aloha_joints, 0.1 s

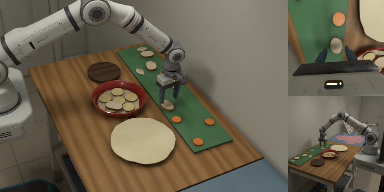R joints 5 58 73 0 49 75, 720 -63 62, -1 0 -100, -98 -18 1, 59. Torso joints 530. Base. Camera 77 -1245 1125, 32 72 -62, 93 -37 5
[0.094, 1.014, 1.270, -0.002, 0.862, 1.302, 0.53, 0.530, 0.000, 0.000, 0.000]

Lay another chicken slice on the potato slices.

[0.094, 1.030, 1.266, -0.002, 0.851, 1.302, 0.50, 0.530, 0.000, 0.000, 0.000]
